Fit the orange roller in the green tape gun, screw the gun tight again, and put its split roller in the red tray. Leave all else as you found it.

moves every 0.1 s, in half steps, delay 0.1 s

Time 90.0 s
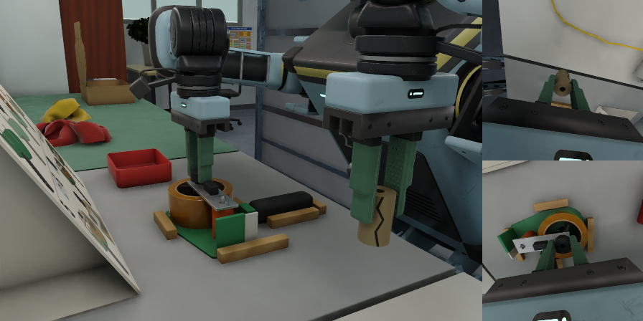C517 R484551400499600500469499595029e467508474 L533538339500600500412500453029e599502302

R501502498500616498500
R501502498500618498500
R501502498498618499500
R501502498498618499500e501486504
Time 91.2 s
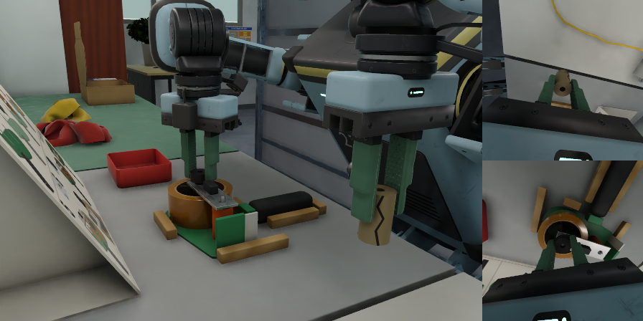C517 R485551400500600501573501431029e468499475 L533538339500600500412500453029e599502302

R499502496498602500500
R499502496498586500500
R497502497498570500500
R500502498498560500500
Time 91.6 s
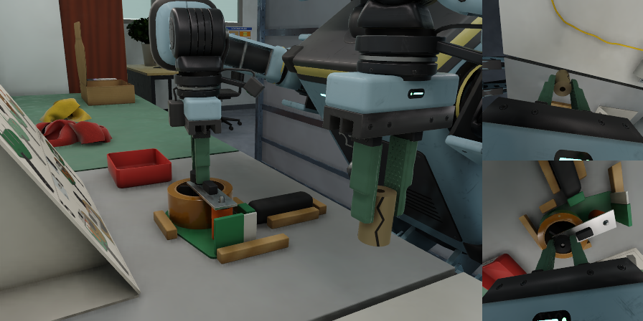C517 R485551400500600501517501402029e469498476 L533538339500600500412500453029e599502302

R500502498498548500500
R500502498498534500500
R500502498498520500500
hold
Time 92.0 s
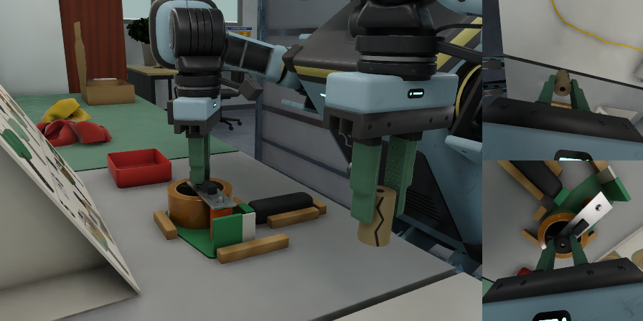C517 R485551400500600500484500401029e469496476 L533538339500600500412500453029e599502302

hold
R500502498498506500510
R500502498498506500509
hold
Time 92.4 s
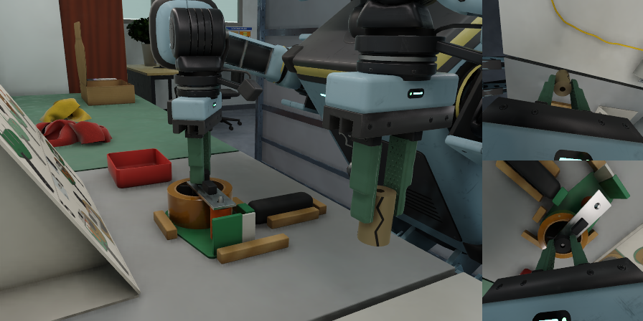C517 R485551400500600500482500402037e469496476 L533538339500600500412500453029e599502302

hold
R498496500
R500480500e506482499
R500460500
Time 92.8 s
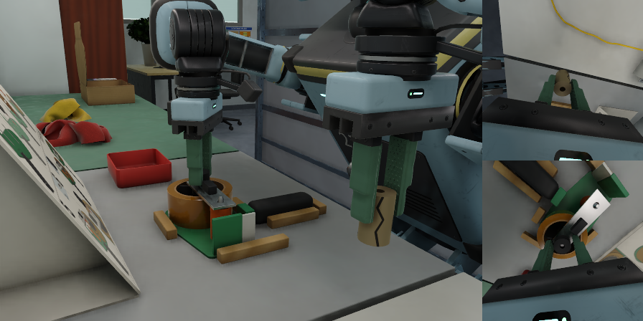C517 R484550400500600500480500402038e469495476 L533538339500600500412500453029e599502302

R500450500
R500448500
R500460500
R500474500
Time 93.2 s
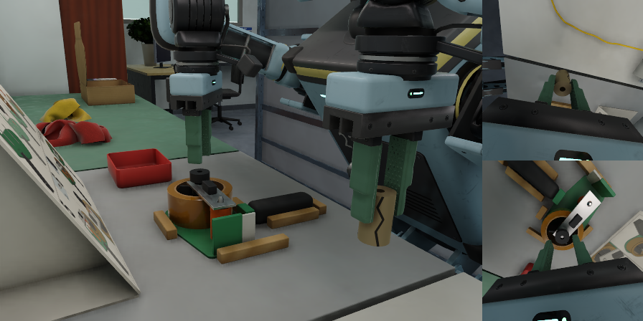C517 R484540400500600499480499402038e471490476 L533538339500600500412500453029e599502302

R500488500
hold
hold
R500500500
B500497500
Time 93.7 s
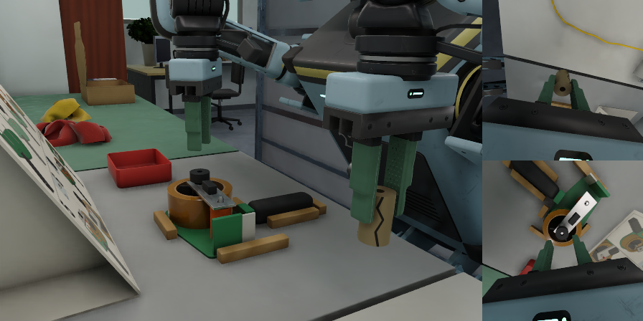C517 R484537400500600499480500402038e471489476 L533538339500600500412500453029e599502302

B500491500
B500484500
R499500502500500500500 B500479500
R499500502 B500474500
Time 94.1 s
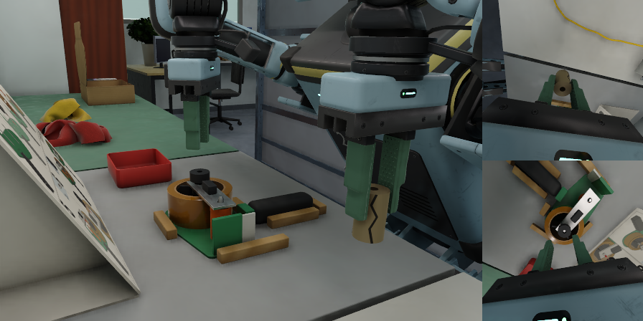C517 R483537404500600500480500402038e469489482 L531538343500600500412500453029e597502307

B500470500
B500467500
B500466500
B500466500
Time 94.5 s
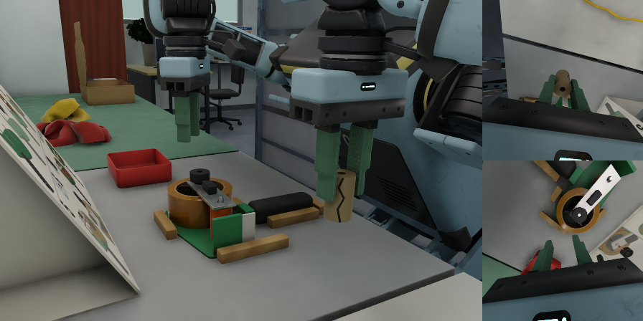C517 R477537416500600500480500402038e463489495 L526538355500600500412500453029e591502320

B500466500
B500468500
B500471500
B500475500
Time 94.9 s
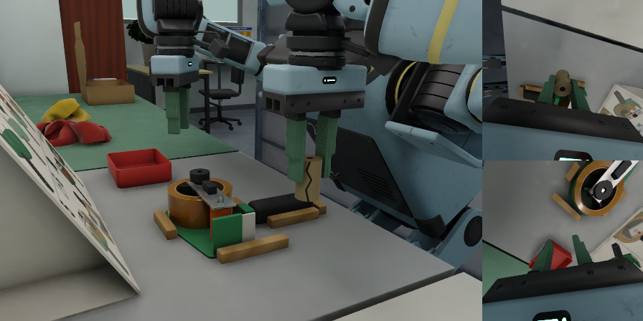C517 R471537430500600500480500402038e457489507 L520538369500600500412500453029e585502333

B500481500
B500487500
B500492500
hold
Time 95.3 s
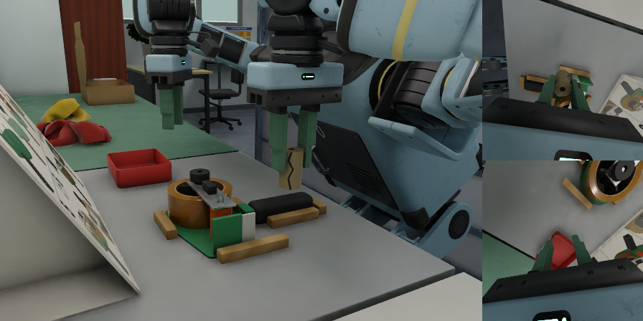C517 R468537437500600500480500402038e455489513 L517538376500600500412500453029e583502339

hold
hold
hold
hold
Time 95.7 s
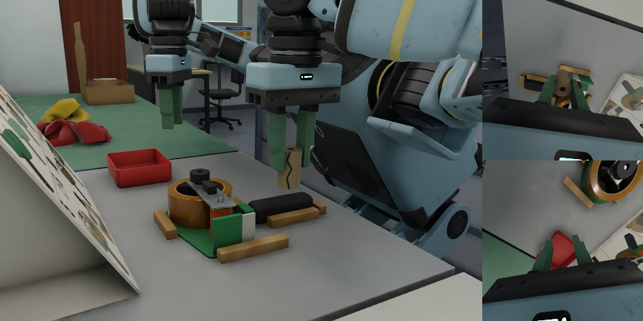C517 R468537437500600500480500402038e455489513 L517538375500600500412500453029e583502339

R522494513500500500522 L480500521
R546490528 L459500543
R570484545 L435498567
R585480556 L422498580e395460525
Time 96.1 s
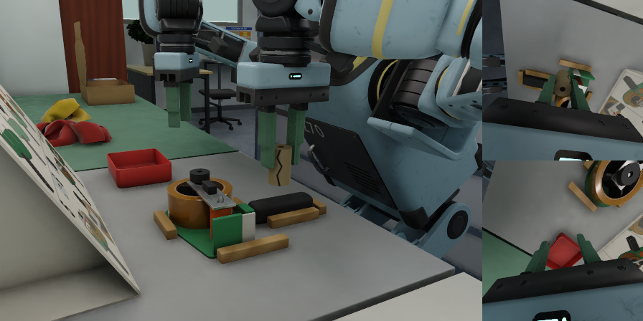C517 R475536441500600500480500402060e455487517 L511538382500600500412500453029e571499340

R590478559 L416500588
R587478556502500500500 L414500588
R567484542 L412500588
R546490528 L412500588e393478562
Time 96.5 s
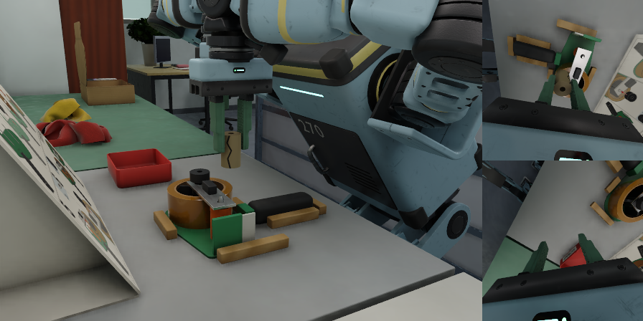C517 R494531453499600500480499402060e457481521 L493538401500600499412500453029e545492350

R522494513 L412500588e400480571
R507498504 L412498590e405484578
L412500590e412490582
L412500588e417494591
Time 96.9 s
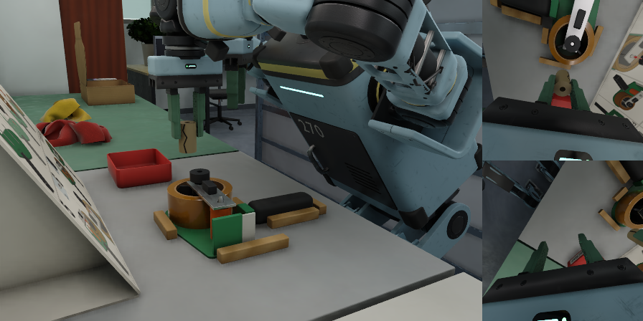C517 R498530455500600500480500402060e457480521 L474538421500600500412500453029e524488367

L412500588e424500596
L413504586e431506600
L417518583e438514603
L423532576
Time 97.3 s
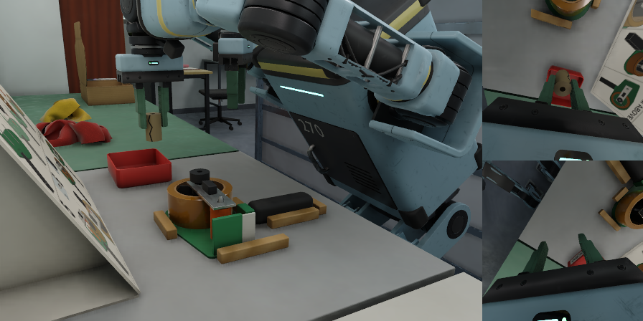C517 R498530455500600500480500402060e457480521 L455539441501600500412500453029e509490390

L442532553
L465524533
L483512514
L493506504
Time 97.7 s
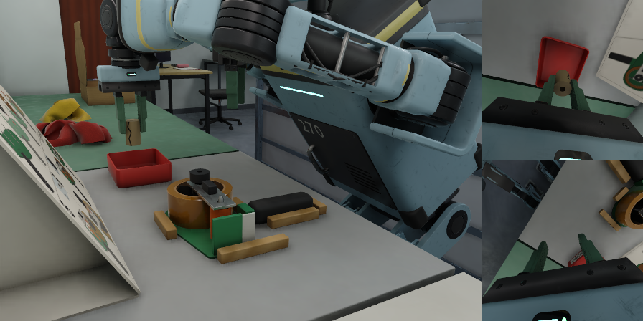C517 R498530455500600500480500402060e457480521 L445545452500600500412500453029e504494401

hold
hold
hold
hold
L512516499
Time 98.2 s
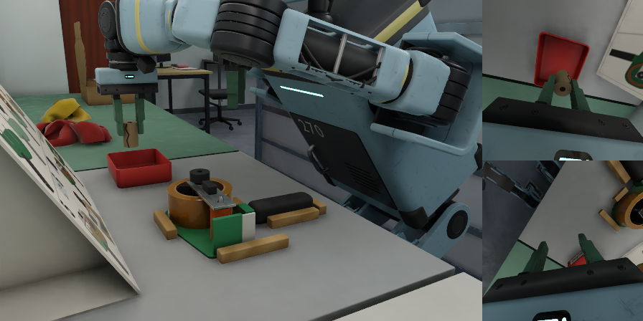C517 R498530455500600500480500402060e457480521 L445546452500600500412500453029e504494401

L522534499
L518552498
L508562498
L502556500
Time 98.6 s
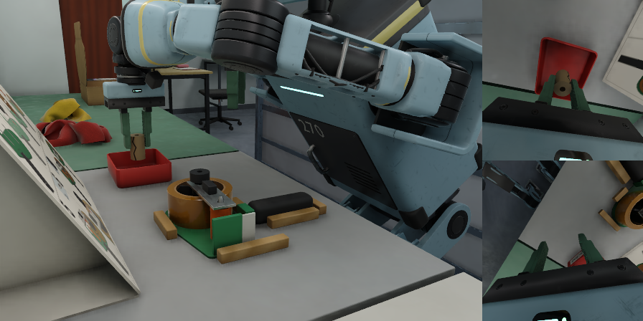C517 R498530455500600500480500402060e457480521 L448556452500600500412500453029e503498397

L500538500500500500515
L500520500
hold
hold
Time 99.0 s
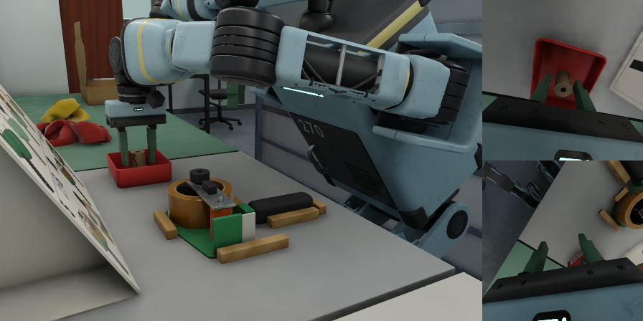C517 R498530455500600500480500402060e457480521 L448561452500600500412500453044e503501397

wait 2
L500474500
L500446500
L501426498
L504418491
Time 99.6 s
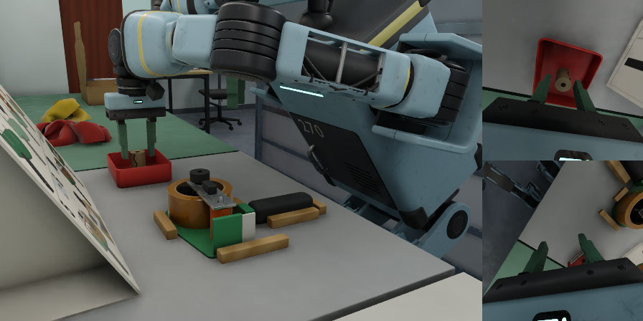C517 R498530455500600500480500402060e457480521 L448556452500600500412500453044e503498397

L512418474
L519428460e524460472
L519442460e526466469
L514460472e518478479
